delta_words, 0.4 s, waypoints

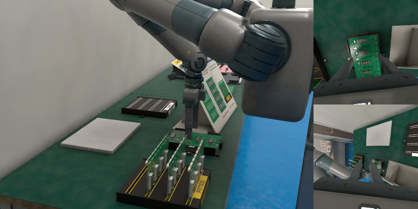R 41 148 1334, -31 71 -64, 32 71 63, 30. L 132 457 1121, 0 100 0, 31 0 95, 97. Base. Camera 516, 0 30 95, 100 -1 0

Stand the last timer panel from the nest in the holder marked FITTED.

L right 1 down 37 tipaway 0 open 31
